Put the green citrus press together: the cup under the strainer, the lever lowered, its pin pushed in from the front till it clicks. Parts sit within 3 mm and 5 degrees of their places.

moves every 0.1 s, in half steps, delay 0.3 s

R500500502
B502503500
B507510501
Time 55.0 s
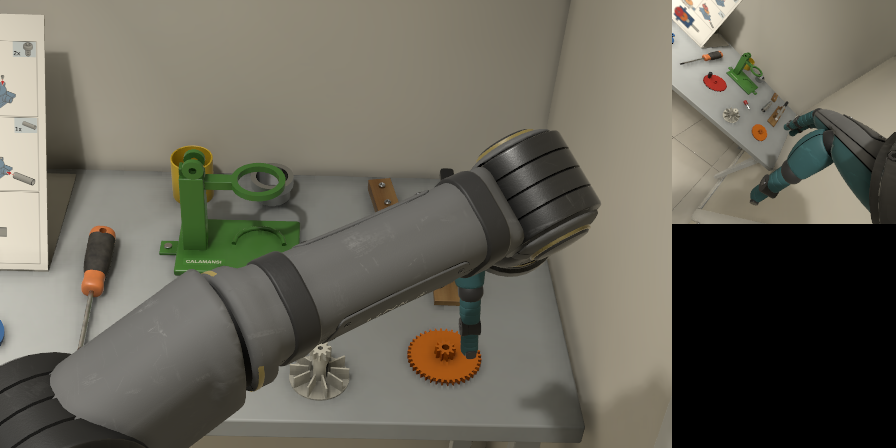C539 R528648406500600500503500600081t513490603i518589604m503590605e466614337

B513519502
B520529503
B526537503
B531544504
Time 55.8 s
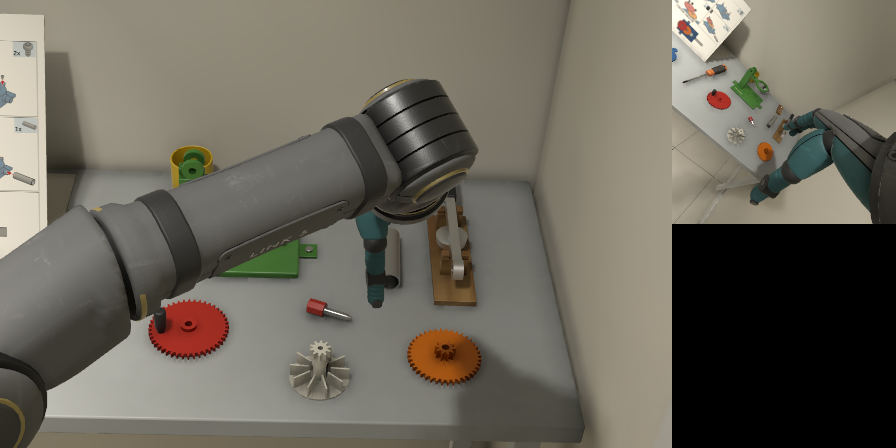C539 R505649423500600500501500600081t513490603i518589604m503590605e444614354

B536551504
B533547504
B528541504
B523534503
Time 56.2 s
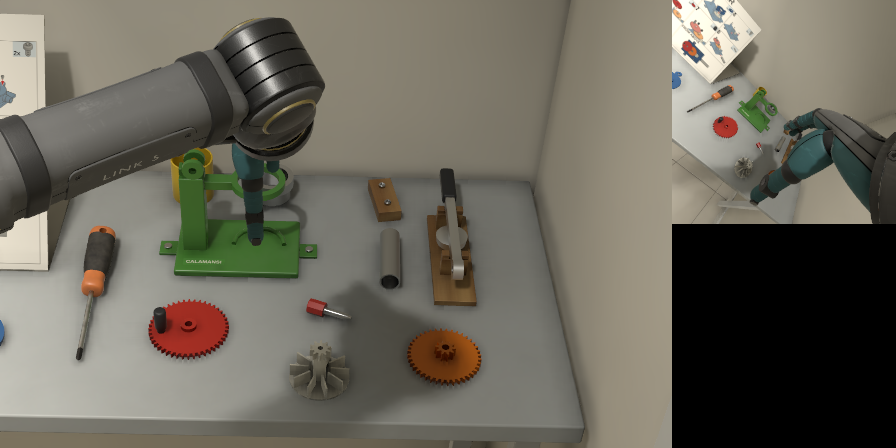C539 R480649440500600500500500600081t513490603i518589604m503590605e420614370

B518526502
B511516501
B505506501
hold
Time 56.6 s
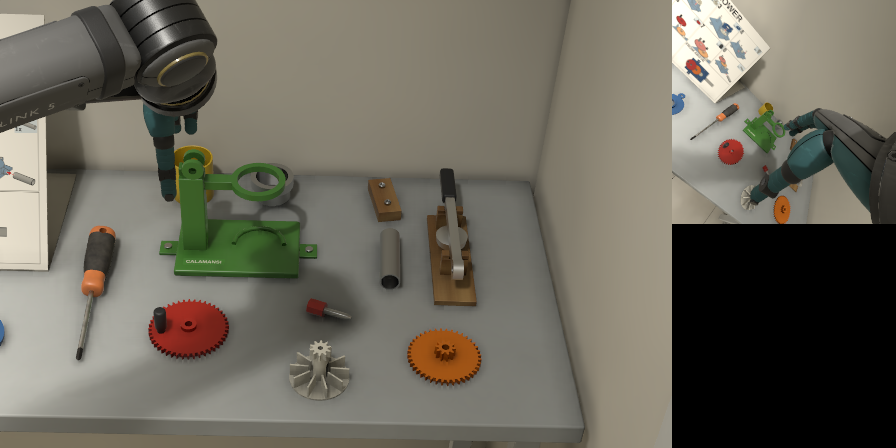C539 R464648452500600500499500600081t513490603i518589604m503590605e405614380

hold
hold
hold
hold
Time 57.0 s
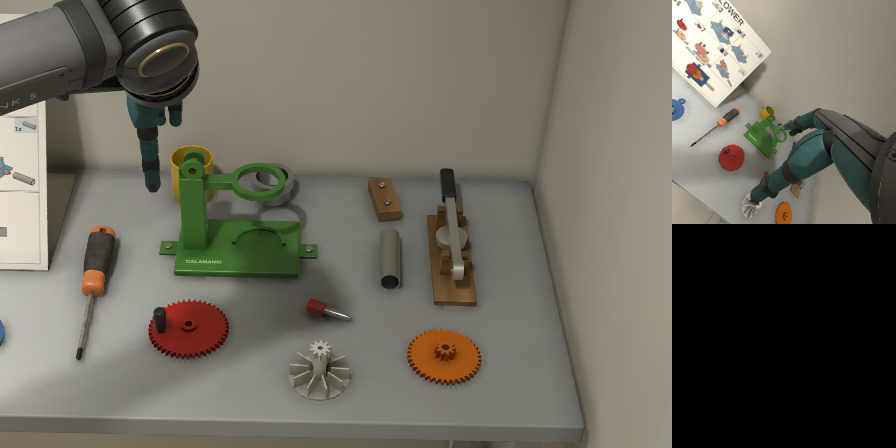C539 R463649453500600500499500600081t513490603i518589604m503590605e403614382

hold
R499514524503508504500t500505501i500495501m500495500
R498532550509518507500
R498548576513528512500i500495501m500495500
R498558591516534514500t500505500i500496500m500495500
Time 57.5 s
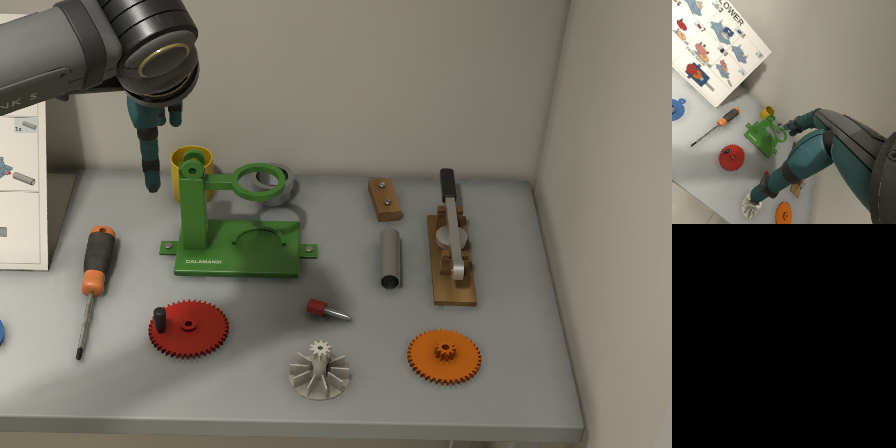C539 R463649453499600501500499600081t513491604i518588605m503589605e404614382

R496560596518538516500t500507501i500496501m500498500
R496562594518538516500t501527500i499483501m500492500
R496560592520540517500t500506501i500497500m500498500
R497558588518540514500t501521499i500487500m500491500
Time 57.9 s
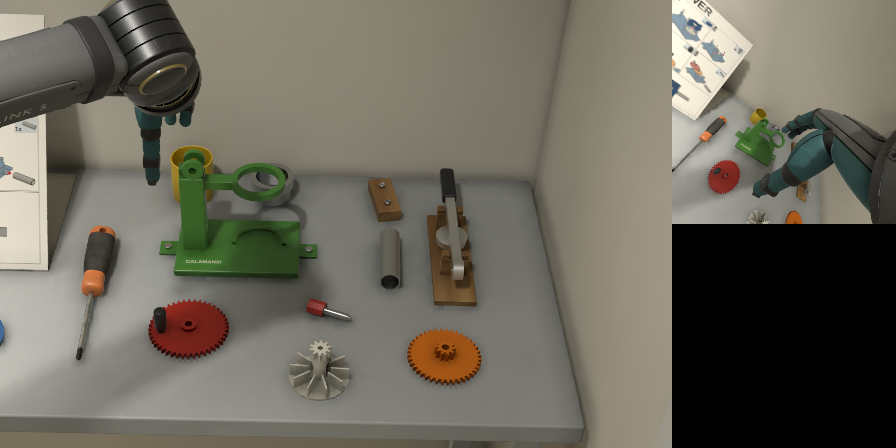C539 R462658468492599510519492598072t513498605i518581606m503582605e406614385

R495556586518540514500t499487499i501508499m500502500
R495554584518540514500
R495554584520542517500i500510499
R495554582520542517500
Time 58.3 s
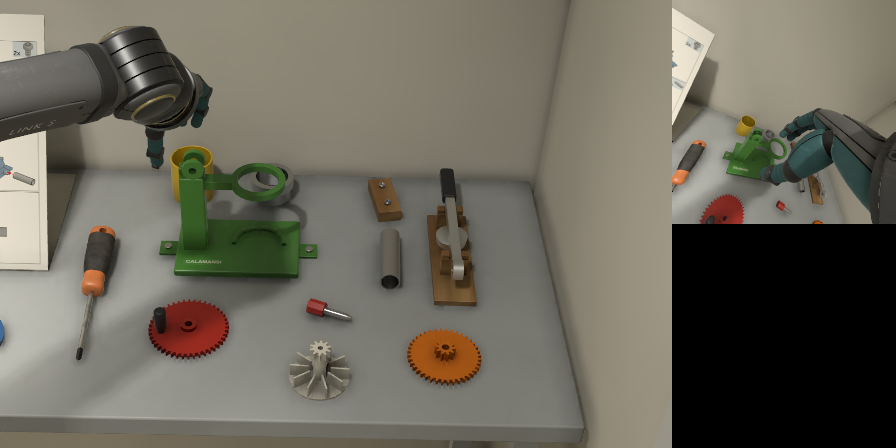C539 R461669484486596523543485589047t513514606i518571606m503576605e408616391

R496554580518542516500
R496552580518540514500
R496550578518540514500
R494550576518540514500
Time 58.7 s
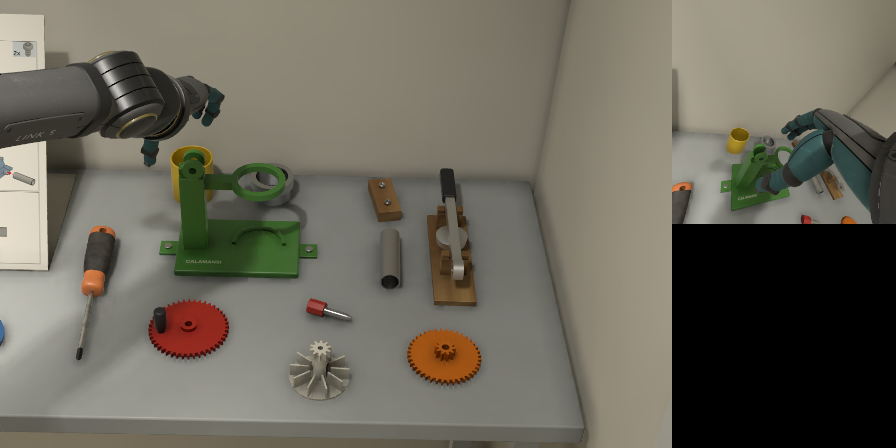C539 R460678499484591537565482573069t512499605i518581606m503581605e410619399

R495548572518542516500
R495548570518540516500
R495544566518540514500
R496542562518540514500
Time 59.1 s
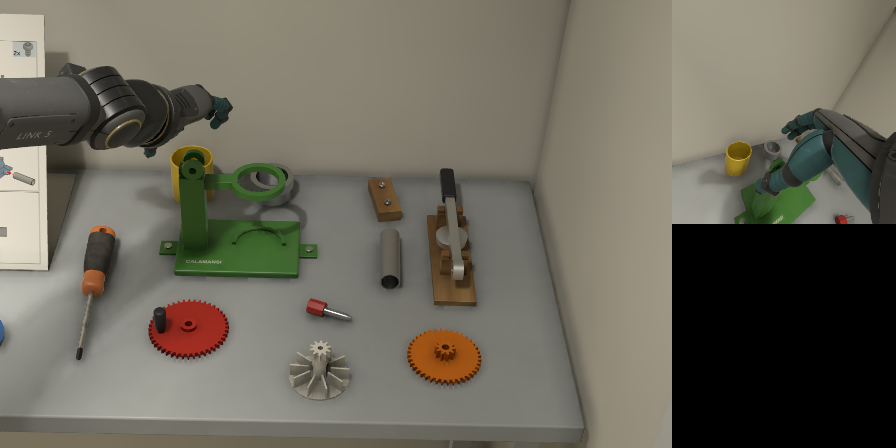C539 R459687513486585550583482553070t512499605i518581605m503581605e407625411

R495538556520540515500
R494534550520540515500
R495526542520538515500
R494520533518538514500
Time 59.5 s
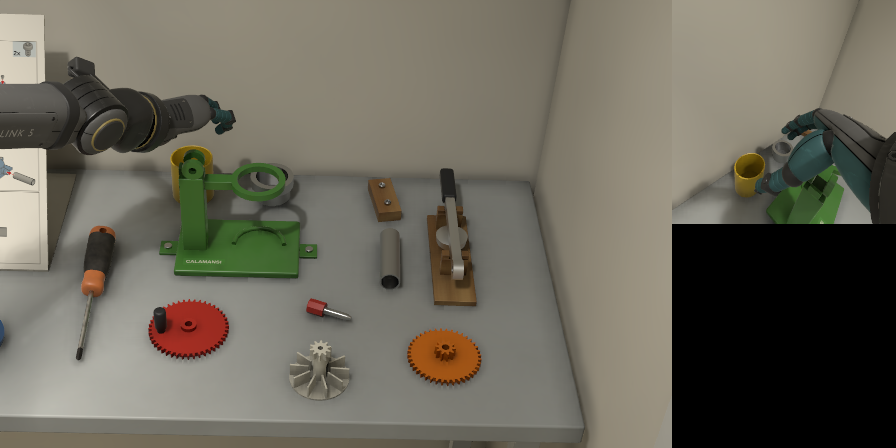C539 R458695525491578562595487529070t512499605i518581605m503581605e396636426

R497518524519536512500
R497518520517532512500
R498520516515526510500
R500524512511522507500
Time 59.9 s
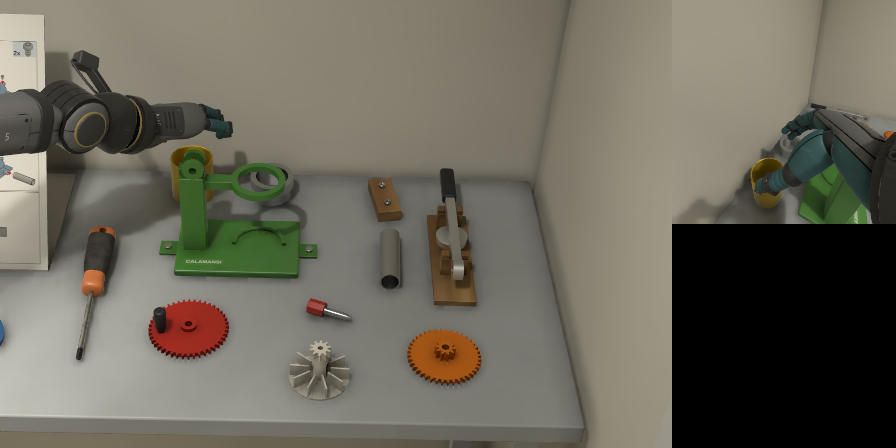C539 R458699531500570571600494506070t512499605i518581605m503581605e384652434

R501532508507514505500
R501538504504508502500
R502530500
hold
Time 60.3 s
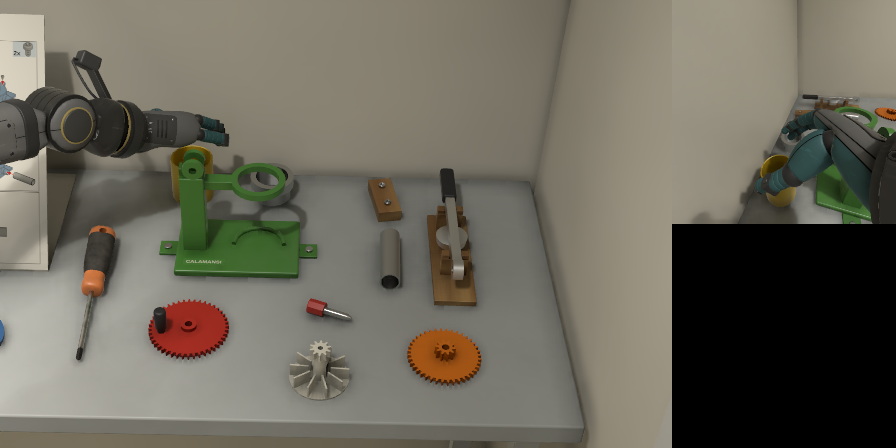C539 R457703534507565576600499492070t512499605i518581605m503581605e381663437

hold
hold
hold
hold
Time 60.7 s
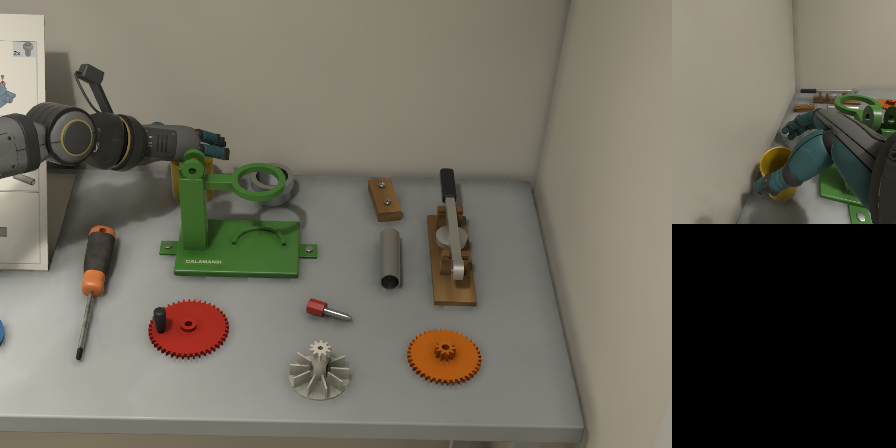C539 R457707534508565576600500490070t512499605i518581605m503581605e381665438

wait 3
R504516501
R504534502502500500500
R504548502
R504550502
R504544502
R502534500
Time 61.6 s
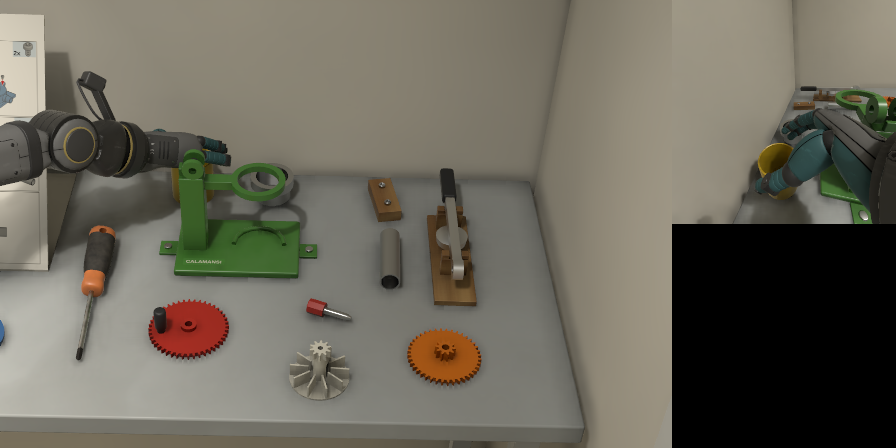C539 R458711534507564576600500490070t512499605i518581605m503581605e381668438

R502520500500500502500
hold
hold
R500500500
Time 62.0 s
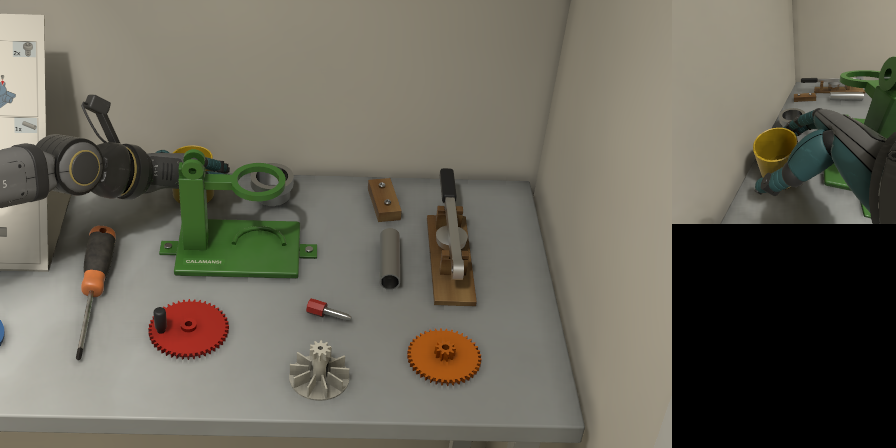C539 R458718535507564577600500490070t512499605i518581605m503581605e382672439

hold
Rt501502500i500498500m500497500
Rt501504500i500496500m500495500
Ri500496500m500495500
Rt500504500i500496500m500495500
Rt500504500i500496500m500495500
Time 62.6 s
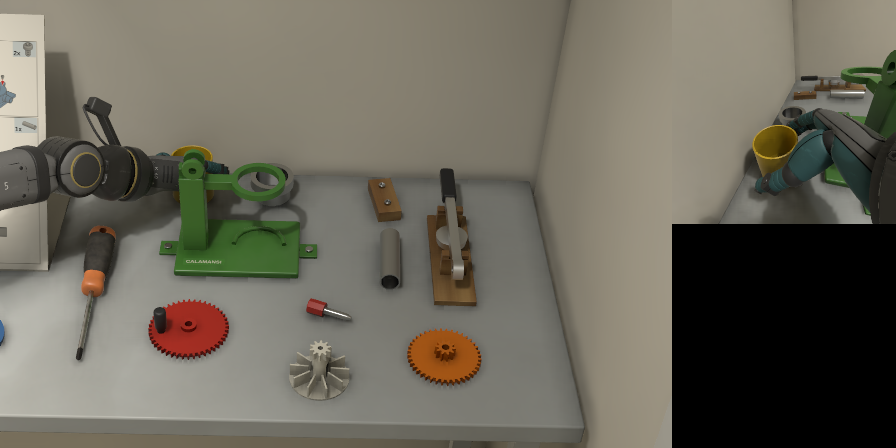C539 R458718535507564576600501490066t513500605i518579606m503578605e382672439

Rt500504500i500496500m500495500
Rt500504500i500496500m500495500
Rt500504500i500496500m500495500
Rt500504500i500496500m500495500
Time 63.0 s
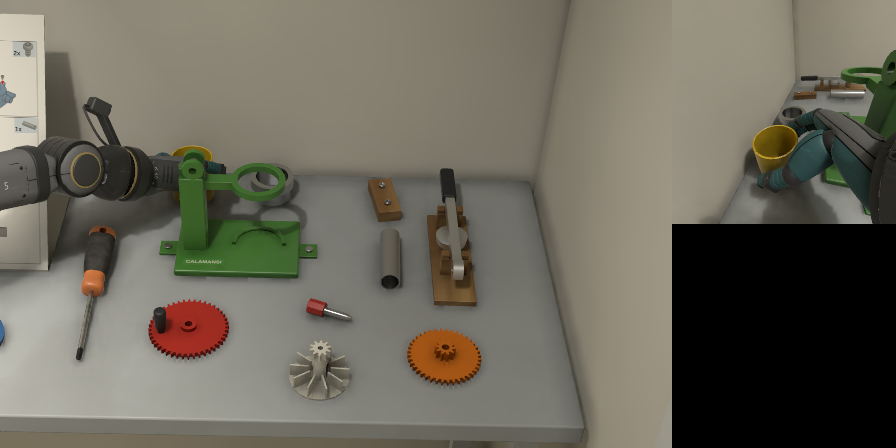C539 R458718535507564576600501490056t513505605i518574605m504572605e382672439

Rt500499500i500496500m500501500
Ri500495500m500501500
Ri500501500m500499500
Rt500506500i500499500m500497500
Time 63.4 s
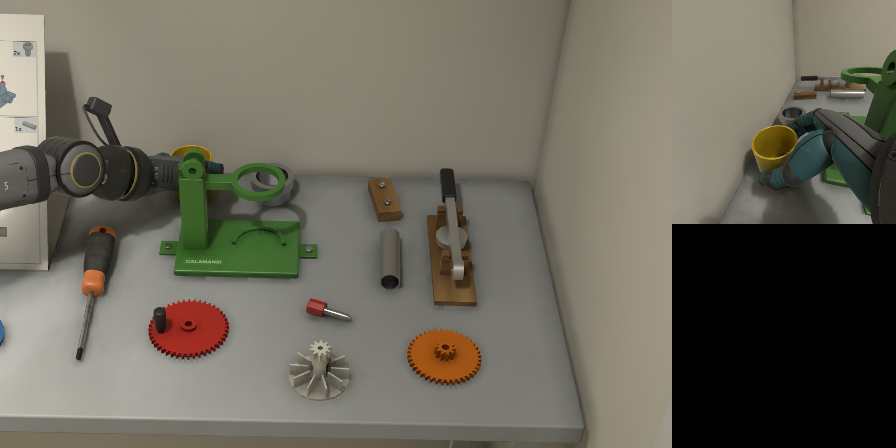C539 R458718535507564576600501490052t513506605i518569605m503570606e382672439

Rt500512499i500496499m500495499
Rt500514499i500492499m500495499
hold
R502496500t500513499i500491499m500493499
R500476498
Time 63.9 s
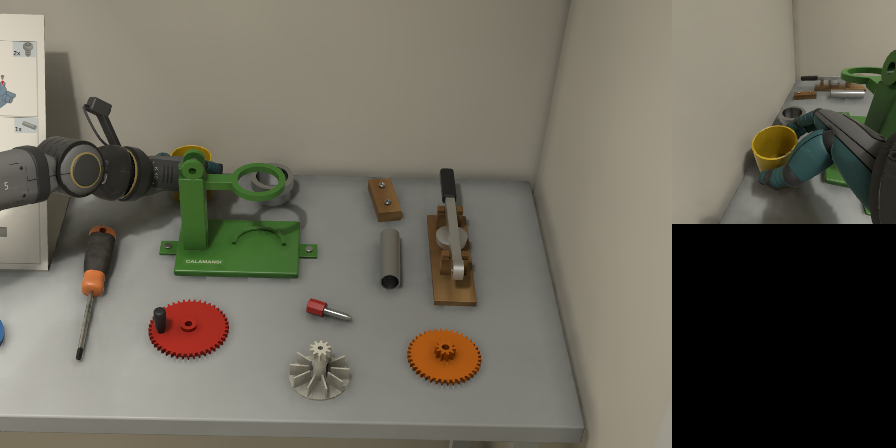C539 R458718535507564576600501490049t513507604i518568605m503569605e382672439

R500452498t501513499
R499426496500504500500
R499410494500508500500
R499404490500510500500
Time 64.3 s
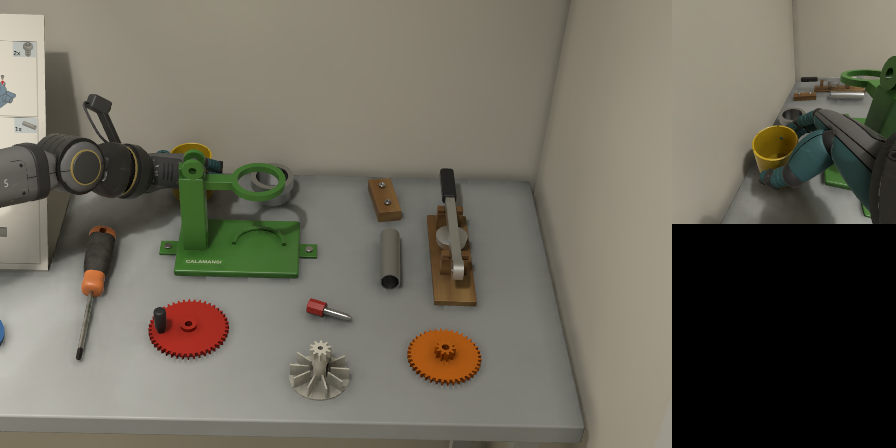C539 R458715535507564576600501490048t513507604i518568605m503568605e382669439

R504406484500510500500
R519414474
R537424462
R563434448500496498500
